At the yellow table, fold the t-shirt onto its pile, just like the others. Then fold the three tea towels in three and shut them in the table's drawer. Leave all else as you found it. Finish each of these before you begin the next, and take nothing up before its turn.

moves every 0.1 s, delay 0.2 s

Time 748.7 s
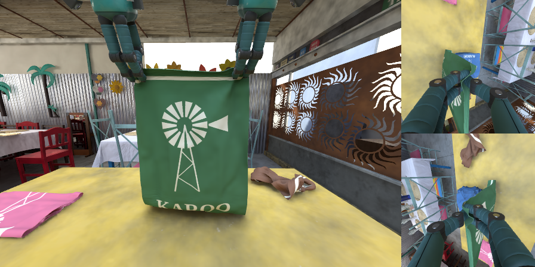C510 R522481326499587549500549413000t500495646i512499646m488503647e579409253 L464481325500587550500450587000t500500643i512496647m488496647e397449271 E500510

R501518481497500499500 L499517482496500500500
R501516481497500500500 L499517482
R501519481496500500500 L498519481497500500500
R500518482496500500500 L498518481496500500500
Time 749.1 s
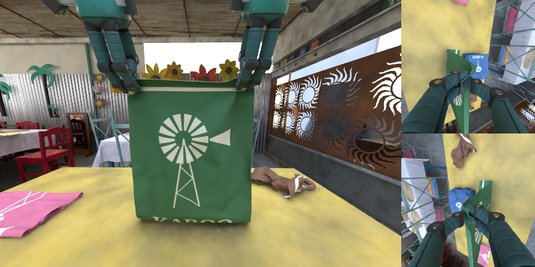C510 R522489318500589546501546411000t500495646i512499646m488503647e582410254 L464489318500589546500454589000t500500643i512496647m488496647e394451270 E500510

R501518482496501500500 L499518482495500500500
R501518482495501499500 L499518482495500501500
R501519482495500499500 L499518482495499501500
R501519482495500500500 L499518482495499500500
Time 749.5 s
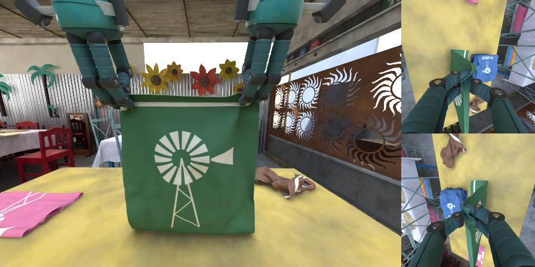C510 R522495311499591542500542409000t500495646i512499646m488503647e582411255 L464496311500591542500458591000t500500643i512496647m488496647e392454269 E500510

R501519482495500500500 L499518482494500500500
R501519482494500500500 L499519482494500500500
R501519482494500499500 L499519483495500500500
R501519482495500499500 L499519483495500500500
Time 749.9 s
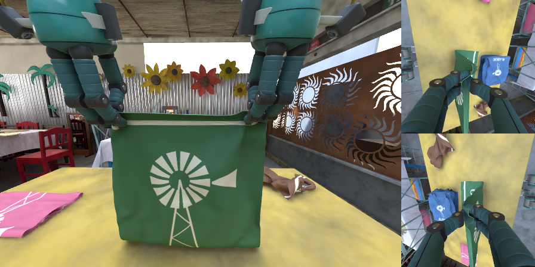C510 R522504303499594534501534406000t500495646i512499646m488503647e582412256 L464504302500594534500466594000t500500643i512496647m488496647e391457270 E500510

R500519482495500500500e495500503 L498518482495500500500
R500519483494501500500e495502505 L498519482494500500500e498505500
R501519483494501499500 L499519483494500501500
R501519483493500500500 L499519484494500500500
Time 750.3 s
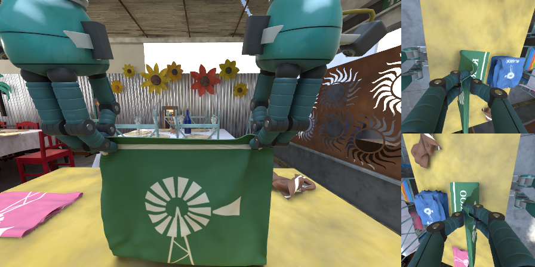C510 R522511296499596528501528404000t500495646i512499646m488503646e580413259 L464511296500596528500472596000t500500643i512496647m488496647e390460270 E500510

R501519483493500500500 L499519483493500500500
R501520483492500500500 L499519483492500500500
R501520483491500499500 L499520483491500500500
R501520484491500499500 L499520484491500500500
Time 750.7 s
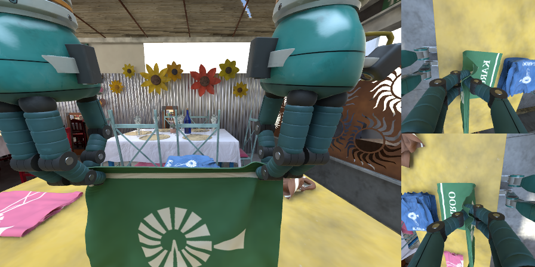C510 R522519289499598519500519402000t500495646i512499646m488503646e579416262 L464519289500598519500481598000t500500644i512496647m488496647e390463270 E500510

R501520484492500500500 L499520484491500501500
R501520484492500500500 L499520484492500501500
R501520484492500499500 L499520484492500500500
R501520484492500499500 L499519484492500500500
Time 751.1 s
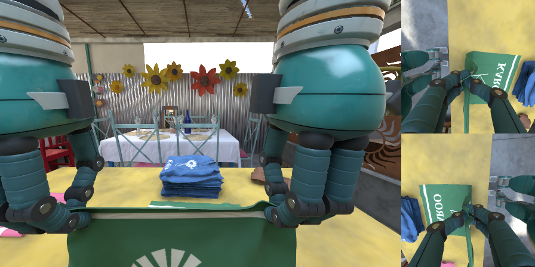C510 R522529281499600506501506400000t500495646i512499646m488503646e578421267 L464529281500600506500494600000t500500644i512496647m488496647e390468271 E500510

R501520485492500500500 L499519485492500500500
R501518487492500500500 L499517487492500500500
R501514489493500500500 L499514489494500500500
R501510491495500499500e495506505 L499511491496500500500
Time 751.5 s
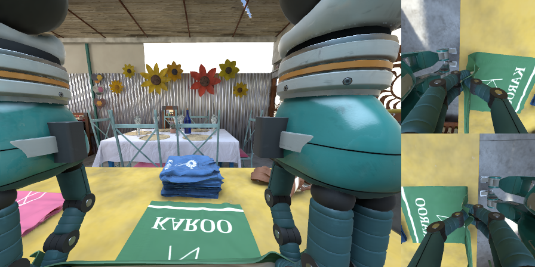C510 R522537275500600495501495400000t500495646i512499646m488503646e577427272 L464537275500600494500506600000t500500644i512496647m488497647e390474272 E500510

R501508493497500499500 L499508494497500500500
L499504497
L499502498
L499500499499500501500
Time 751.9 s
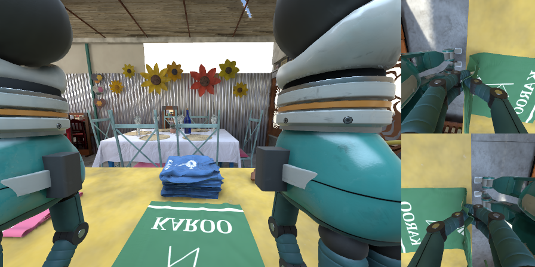C510 R522540273500600490501490401000t500495646i512499646m488503646e575430274 L464540273501600491500509600000t500500644i512496647m488497647e390477272 E500510

hold
hold
R500499501499501500500 L499500501499500500500
R501499503498501500500 L499499504498500500500
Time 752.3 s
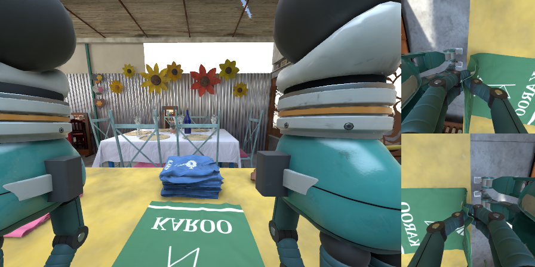C510 R522540273500599490501490401000t500495646i512499646m488503646e575430274 L464540272500599490500510599000t500500644i512496647m488497647e390476272 E500510

R501499507497501500500 L499498508497500500500
R501498509496500500500 L499498511496501500500
R501498511495500499500 L499498514495501500500
R501499513495501499500 L500499516495501500500
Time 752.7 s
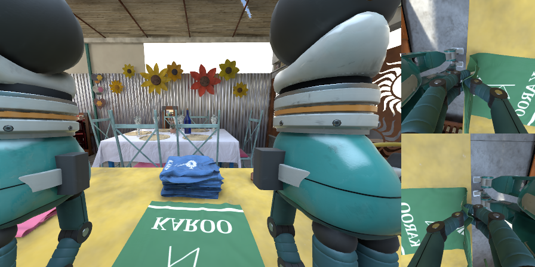C510 R522540275499599487500487401000t500495646i512499646m488503646e578432275 L464540275500599487500513599000t500500644i512496647m488497647e391477272 E500510

R501500515495501500500 L500500517495501501500
R501501516495501500500 L499501518495501501500
R501502516495501500500 L499502518495501500500
R501503515495501500500 L499504517495501500500
